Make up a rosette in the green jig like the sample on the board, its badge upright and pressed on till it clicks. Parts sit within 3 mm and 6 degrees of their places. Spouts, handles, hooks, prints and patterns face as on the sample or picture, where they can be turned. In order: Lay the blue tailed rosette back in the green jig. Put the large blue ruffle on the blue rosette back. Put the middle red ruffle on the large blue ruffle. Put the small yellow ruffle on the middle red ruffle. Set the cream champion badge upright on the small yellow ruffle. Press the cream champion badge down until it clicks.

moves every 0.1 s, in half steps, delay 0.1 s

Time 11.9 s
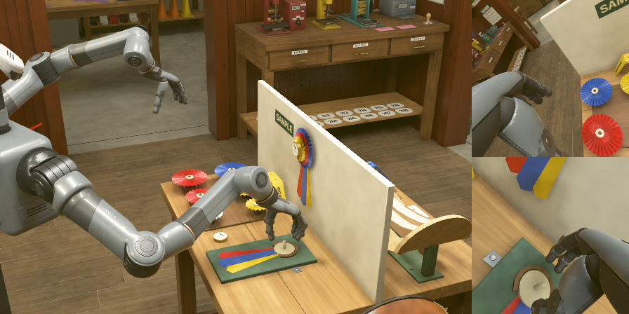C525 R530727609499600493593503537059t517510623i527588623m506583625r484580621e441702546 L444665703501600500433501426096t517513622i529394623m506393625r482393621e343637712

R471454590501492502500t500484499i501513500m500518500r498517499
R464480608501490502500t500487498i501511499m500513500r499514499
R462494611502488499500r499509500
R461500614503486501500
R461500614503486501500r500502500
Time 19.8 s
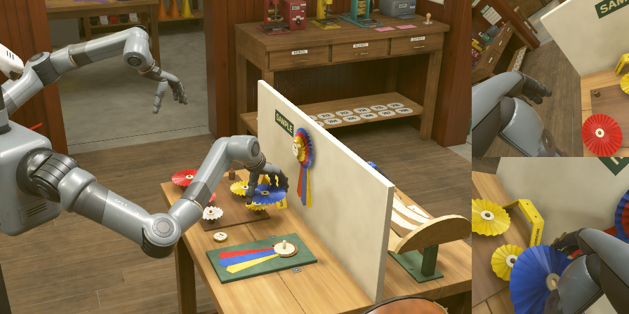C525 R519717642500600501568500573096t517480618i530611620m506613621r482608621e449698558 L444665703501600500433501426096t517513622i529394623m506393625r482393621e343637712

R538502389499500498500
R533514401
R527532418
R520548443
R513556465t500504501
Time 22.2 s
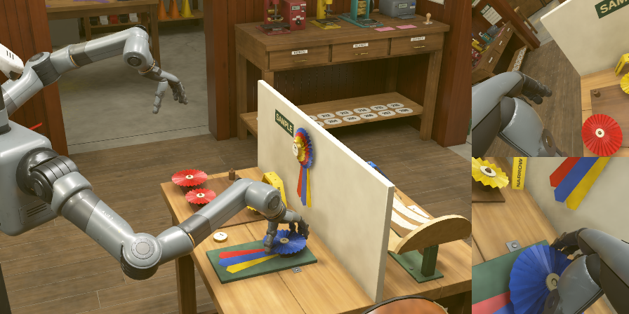C525 R530737609501600500568500573096t517480618i530611620m506613622r482607621e439702543 L444665703501600500433501426096t517513622i529394623m506393625r482393621e343637712

R500510500
R500510500
R500510500
R500510500
R500510500
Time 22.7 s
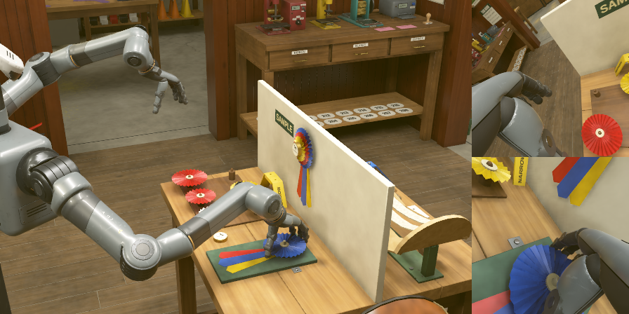C525 R530740609501600500568500573096t517480618i530611620m506613622r482607621e439703544 L444665703501600500433501426096t517513622i529394623m506393625r482393621e343637712

R500508500
hold
hold
hold
Rt499502501i500497501m500498501r500498501
Rt500501500i500500501m500501500r500501500
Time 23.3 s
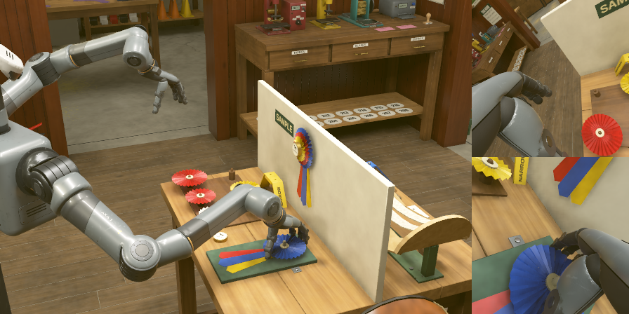C525 R530741609501600500568499573096t517480618i530611620m506612621r482607621e439704544 L443665703501600500433501426096t517513622i529394623m506393625r482393621e343637712

R499502498t500499499i500501499m500501499r500501499
R500496500t500498499i500501499m500502499r500502499
R500476500t500497499i500502498m500502498r500502498
R500448500t500497499i500503498m500503498r500503498
R498420504t500493497i501507495m500507495r499510493
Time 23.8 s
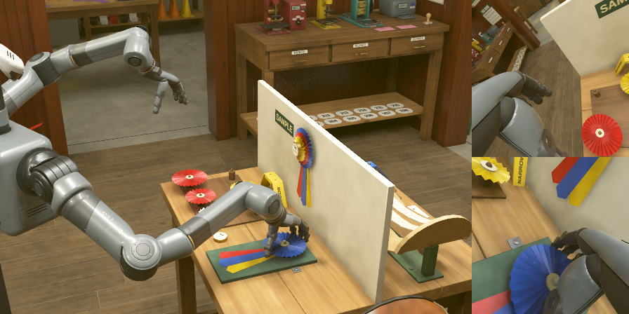C525 R530737608501600500568499573096t517477616i530614619m506615620r482610619e439703543 L444666703501600500433501426096t517513622i529394623m506393625r482393621e343637712

R491404512t500495498r499511493
R469412534500502500500
R446436558501504502500i500502499
R430464574501506502500
R421488584500506500500i500501500
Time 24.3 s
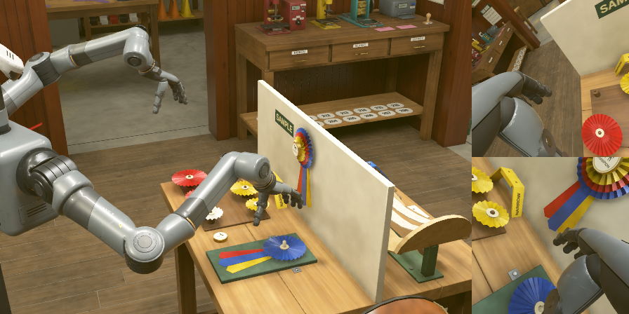C525 R522717618501600500570499571096t517472615i531620614m506622615r481621612e442697543 L444665703501600500433501426096t517513622i529394623m506393625r482393621e343637712

R419500588500506500500
R419500588500506500500
R419500588501506502500
R419500588501506502500
R420500587500506500500
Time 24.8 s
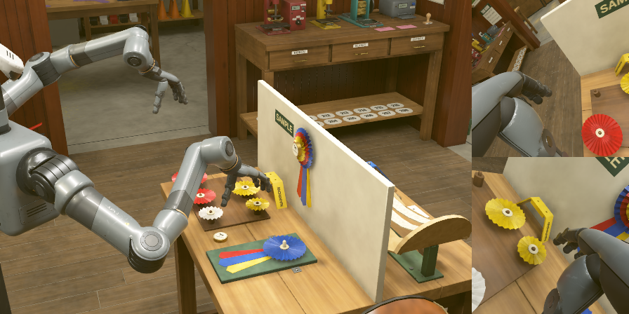C525 R500716642501600500574499567096t517472615i531621614m506622615r481621612e443701549 L444665703501600500433501426096t517513622i529394623m506393625r482393621e343637712

R419500585500506500500
R421498584501504502500
R425498582501504502500
R431502573
R438508565502502499500
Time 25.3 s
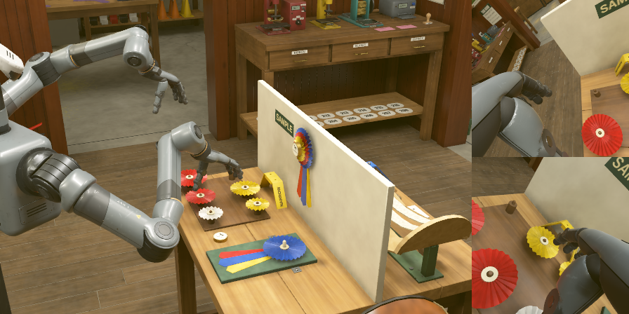C525 R478716665500600500578500563096t517472615i531621614m506622615r481621612e447705565 L444665703501600500433501426096t517513622i529394623m506393625r482393621e343637712

R451516551
R463524537
R477530524
R488530511
R495518503
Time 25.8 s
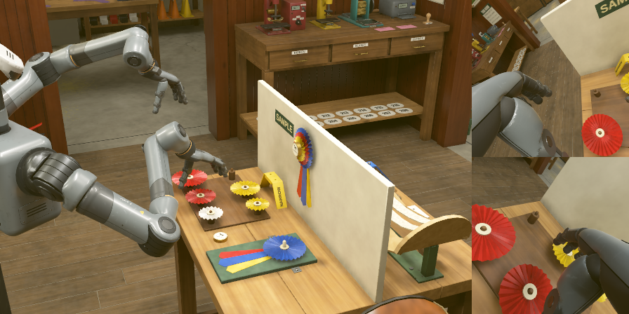C525 R468722676501600501578499562096t517472615i531621614m506622615r481621612e446708576 L444665703501600500433501426096t517513622i529394623m506393625r482393621e343637712

R500506500
hold
hold
R498512501t500503501i500496502m500497502r500498502
R496524500t500506502i499494504m500495504r500495503
R496530500r501495504e495504491
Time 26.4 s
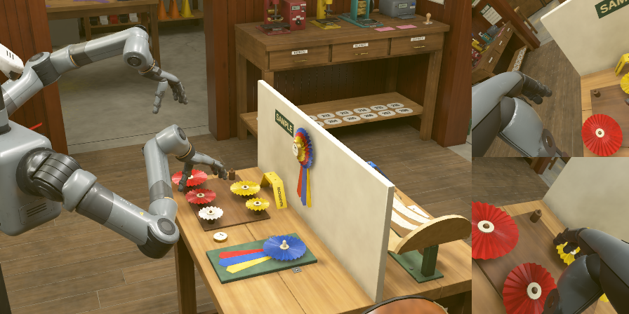C525 R468724676501600501578499562096t517473615i531620614m506621616r481621612e445710575 L444665703501600500433501426096t517513622i529394623m506393625r482393621e343637712

R497530502t500505502i500496503m500495503r501495503
R498528501t500505503i499495503m500494503r500496503
R498526501i499495503m500495503r501495503 L500500500
R498520501t499502501i499495503m500495503r500495503
R500514500t499499499i499495503m500496503r501495503
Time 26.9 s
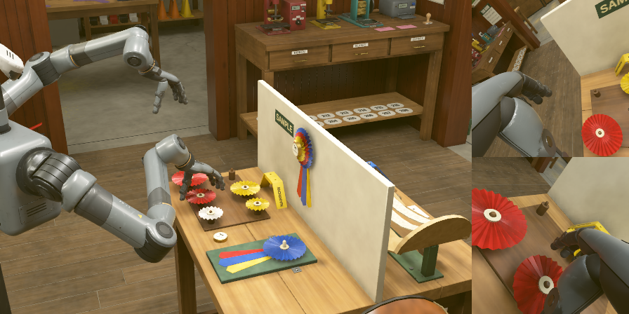C525 R467732677501600501578499562096t517481619i530612620m506613621r481614617e443711574 L444665703501600500433501426096t517513622i529394623m506393625r482393621e343637712

R500508500i499495503m500495503r500495503
Rt500502501i499495503m500495502r500495502
Rt500505503i499495502m500494501r501494501
Ri500495502m500495500r500495500
Rt500506503i500496501m500496500r500496500
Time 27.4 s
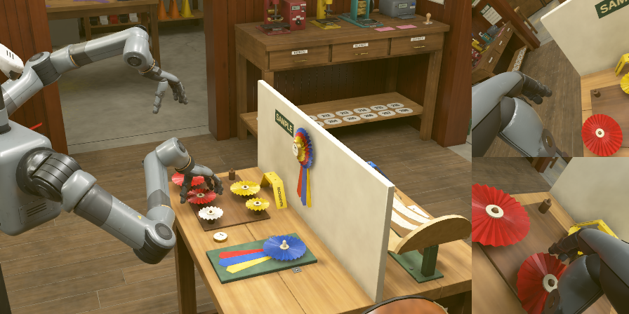C525 R467734677501600501578499562096t517482620i529604624m506605625r482605621e443712573 L444665703501600500433501426096t517513622i529394623m506393625r482393621e343637712

Rt500506502i500495500m500496499r500496500
Rt500506502i500496500m500495500r500495500
Rt500507502i500501500m500495500r500495500
Rt500503501i500500501m500499500r500495500
Rt500506502i500496501m500498501r500496500
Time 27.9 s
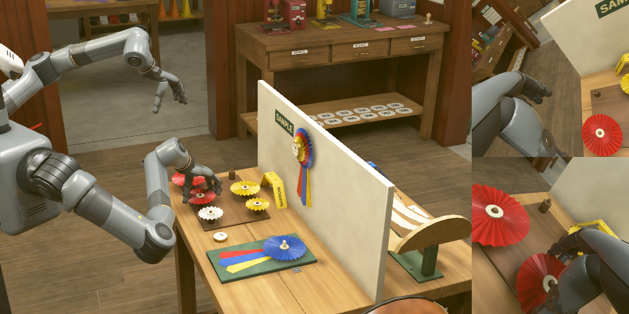C525 R467734677501600501578499562094t517490623i528600625m506600624r483598621e443712573 L444665703501600500433501426096t517513622i529394623m506393625r482393621e343637712

Rt500509503i499493501m500496501
Rt500512503i500493501m500495501
Rm500495500
hold
hold
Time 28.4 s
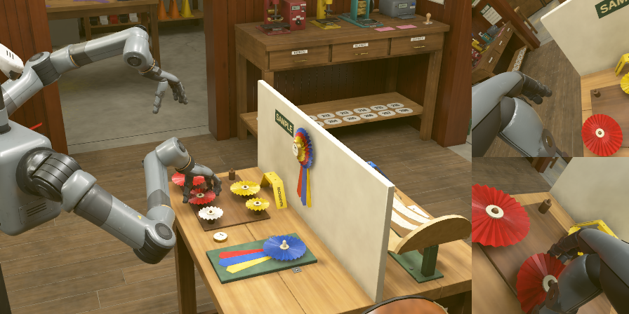C525 R467734677501600501578499562092t517491623i528599625m506600625r483594621e443712573 L444665703501600500433501426096t517513622i529394623m506393625r482393621e343637712

hold
hold
R502502499
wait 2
R500482500
R501460497
R510436490
R519422477
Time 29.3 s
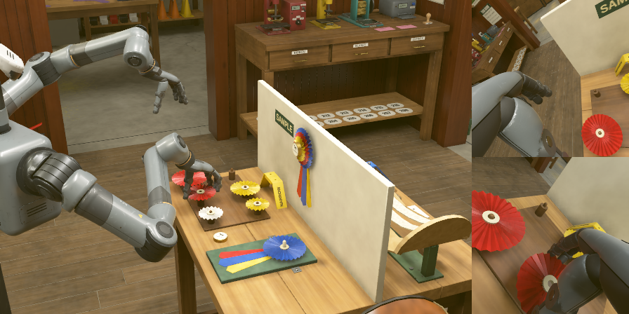C525 R467729676501600501578499562092t517492623i528599625m506601624r483594621e444711574 L444666704501600500433501426096t517513622i529394623m506393625r482393621e343637712

R544432452
R567454428
R580478413e502474427
R583492411
R585498410499500498500
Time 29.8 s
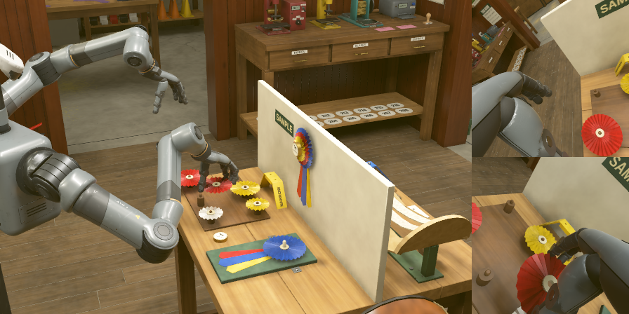C525 R483716659501600501578499562092t517492623i528599625m506601624r483594621e447705563 L444665703501600500433501426096t517513622i529394623m506393625r482393621e343637712

R585500410
R585500410
R584500409
R582500410
R585500410t500510502i500494501
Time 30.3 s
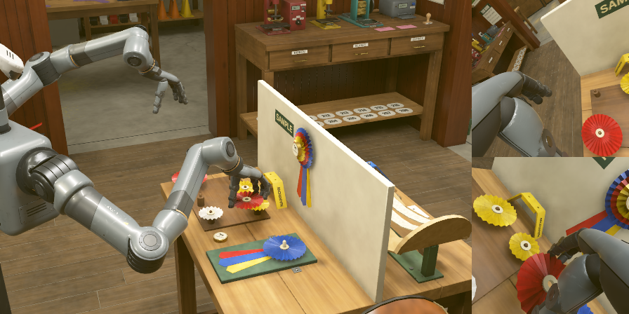C525 R507716634501600501578499563092t517492623i528599625m506601624r483594621e443700547 L444665703501600500433501426096t517513622i529394623m506393625r482393621e343637712

R582502414
R577506417
R565522428
R553538443
R533550465
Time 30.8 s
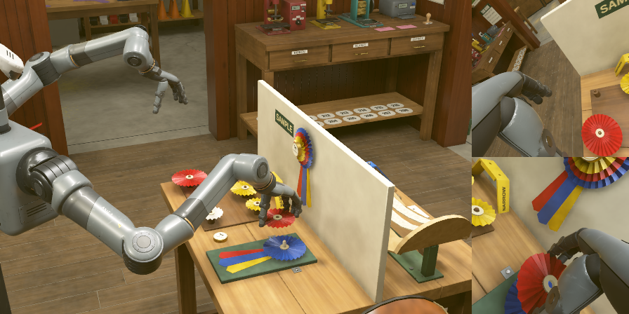C525 R527719612501600501578499563091t517491623i528599625m506600624r483594621e441697542 L444665703501600500433501426096t517513622i529394623m506393625r482393621e343637712

R517554481
R507548492
R501534497
R498518501
hold
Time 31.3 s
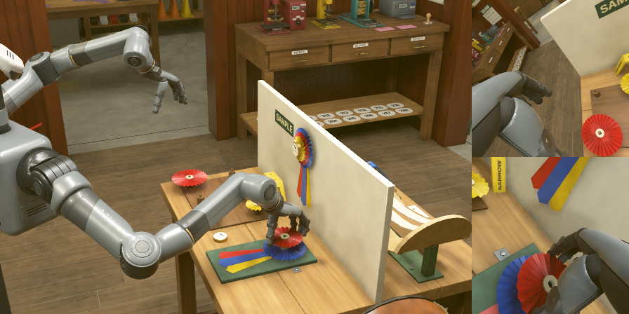C525 R531731608501600501578499563091t517491623i528599625m506600624r483594621e440700542 L444665703501600500433501426096t517513622i529394623m506393625r482393621e343637712

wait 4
R500498500
hold
hold
hold
R497502499
R498506501
R498510501
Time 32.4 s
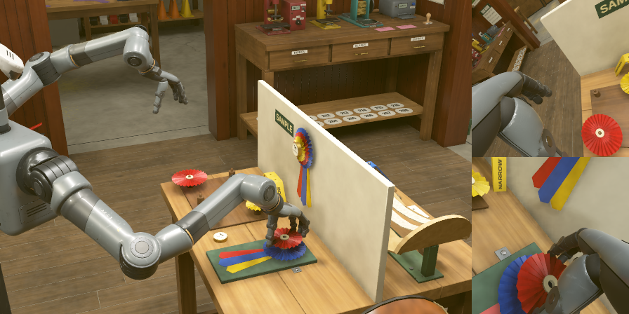C525 R530731608501600501578499562091t517491623i528599625m506600624r483594621e439701542 L444665703501600500433501426096t517513622i529394623m506393625r482393621e343637712

R498510501
R498510501
R500510500
R500512500
R500512500
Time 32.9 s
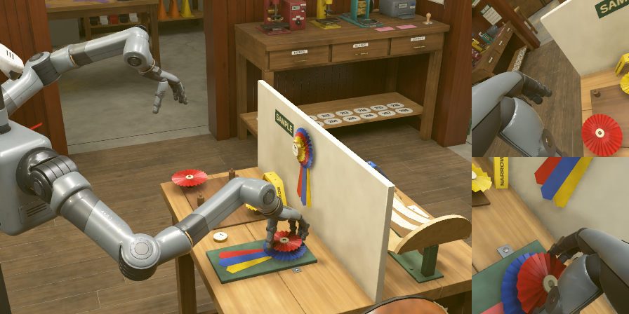C525 R530734608501600501578499562091t517491623i528599625m506600624r483594621e439702542 L444665703501600500433501426096t517513622i529394623m506393625r482393621e343637712

R500512500
R500512500
R498508501
hold
hold
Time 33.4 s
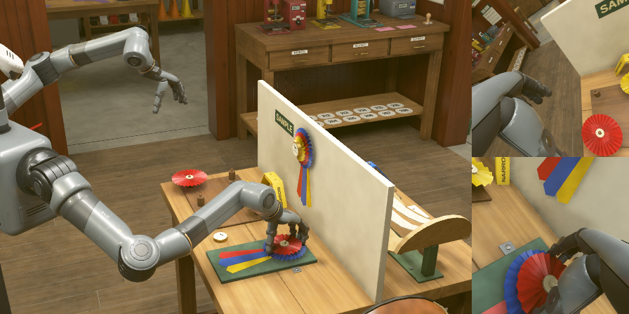C525 R530737609501600501578499562091t516491623i528599625m506600624r483594621e438703542 L444665703501600500433501426096t517513622i529394623m506393625r482393621e343637712

R500502500
hold
R500502500500500500500t501505501i500497500m500497500
R500500500t500501500i500499500m500499500
Rt500499500i500501500m500501500r500501500
R500498500t500499500i500502500m500502500r500502500
R500486500t500499499i500502500m500503500r500503500
R500464500t500498499i500502500m500503500r500504500
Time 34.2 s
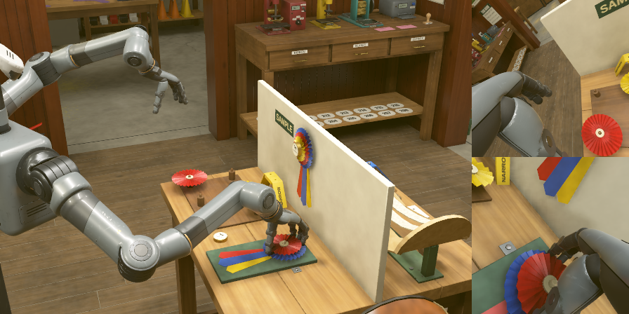C525 R530737609502600501578498562095t516489623i528600625m506602624r483595621e438703542 L444665703501600500433501426096t517513622i529394623m506393625r482393621e343637712

R498438504500502500500t500494498i501507498m500507499r499509500
R495416515500508500500t500494498i501507497m500507499r499512498
R488416539500520500500m500505499r499510498
R477440573500532500500t501499499
R470466597498542501500
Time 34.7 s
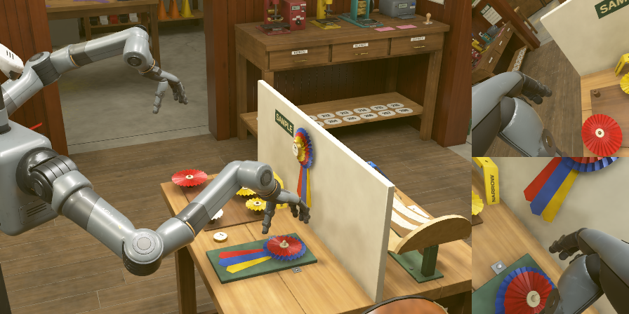C525 R529720612502600501583498556096t516484621i529608622m506610623r482608620e442698543 L444665703501600500433501426096t517513622i529394623m506393625r482393621e343637712

R466488611499546503500r500501500
R466498611501548502500
R466502607501546502500
R468500601500540500500
R472502592500532500500
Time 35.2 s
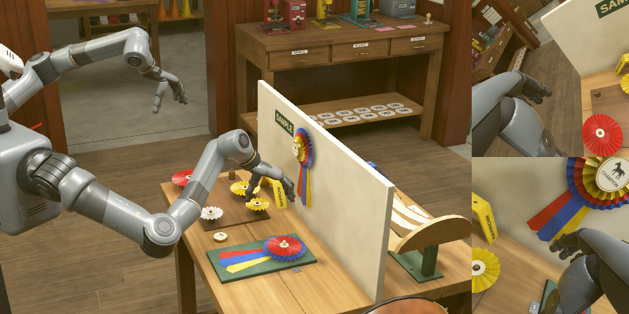C525 R520716641500600500599500517096t517484620i529609622m506610623r482610619e450700565 L444665704501600500433501426096t517513622i529394623m506393625r482393621e343637712

R476510576500522500500
R479520560500512500500
R486528540500506500500 L501500497
R494532522e497504511
R498526508
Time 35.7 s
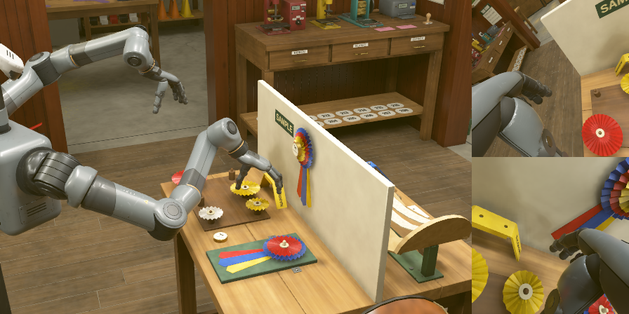C525 R514720660500600500600500498096t517484620i529609622m506610623r482610619e450701583 L444666703501600500433501426096t517513622i529394623m506393625r482393621e343637712

R499512503
hold
R498500501 L498498501
hold
hold
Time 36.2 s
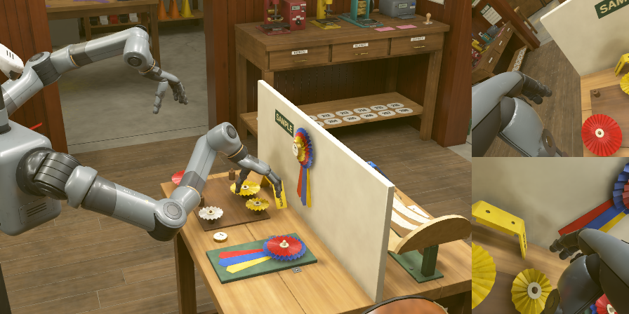C525 R514723662500600500600500498096t517484620i529609622m506610623r482610619e450702584 L444665703501600500433501426096t517513622i529394623m506393625r482393621e343637712

R500512500t500501501i500499501m500497501r500498501
R498524501t500504502i500497502m500495501r500495502
R498530501501500502500i500496502m500495501
R498530501t500505502i499495502m500496501r500496501
R498526501i500496501m500494500r500495500
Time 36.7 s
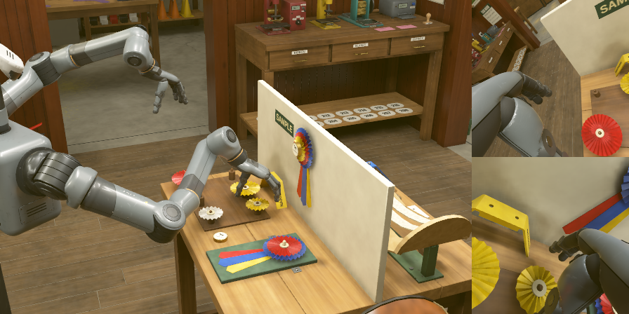C525 R514728662500600500600500498096t517486621i529607623m506606624r482606621e449703583 L444665703501600500433501426096t517513622i529394623m506393625r482393621e343637712

R498522501t500503501
R500518500i500495501m500495500r500496500
R500516500t500502500i499494500m500494500r500495500
Rt499505500i499494500m500494500
Rt499508501i500496500m500495500r500495500
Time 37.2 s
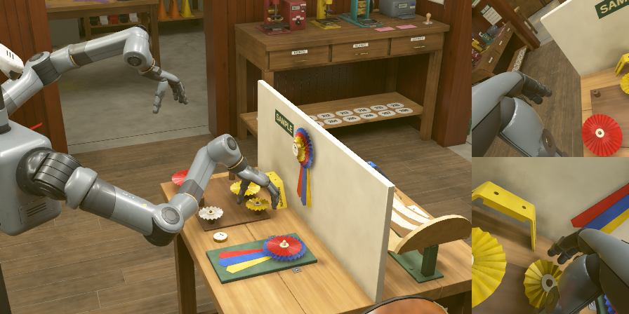C525 R514734662499600500600501498091t517491623i528599625m506598624r483600621e448705583 L444665703501600500433501426096t517513622i529394623m506393625r482393621e343637712

Rt500507500i500495500m500494500r500495500
Rt500507500i499495500m500495500r500495500
Rt500505500i500495500m500495500r500495500
Rt500506500i500495500m500500501r500495500
Rt500506500i500495500r500495500
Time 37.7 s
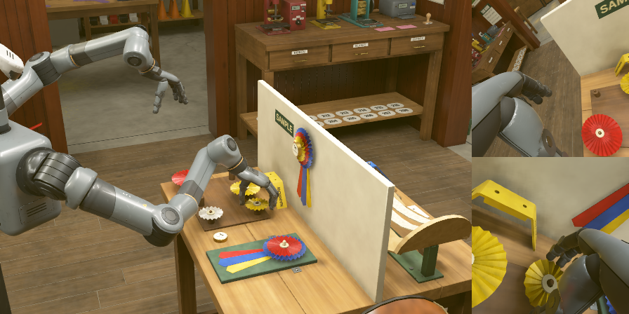C525 R514734662500600500600500498073t517501623i528591625m506591624r483592621e448705583 L444665703501600500433501426096t517513622i529394623m506393625r482393621e343637712

Rt500501500i500495500r500495500
Rt500504500i500498500m500498499r500496500
Rt500508500i500496500m500497499
Rt501512501i500494501m500496500
hold
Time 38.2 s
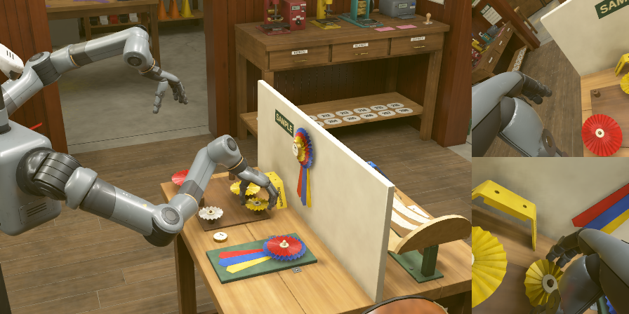C525 R514734662500600500600500498070t517503623i527589625m506591624r484585621e448705583 L444665703501600500433501426096t517513622i529394623m506393625r482393621e343637712

Rt501512500i499492500m500495500r500498500
hold
hold
hold
R499480498
